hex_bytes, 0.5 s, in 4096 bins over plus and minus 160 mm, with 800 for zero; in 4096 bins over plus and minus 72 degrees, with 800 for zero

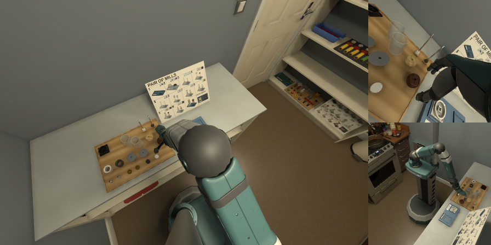R -128 774 313, 0 100 0, -53 0 85, 70, tips 15 4 124, 24 90 126, 6 90 126. Base. Head 62 62. Camera 885, 0 88 47, 100 0 0

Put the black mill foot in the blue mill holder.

80080080080080080044380080080080080080080080080009D800802800800
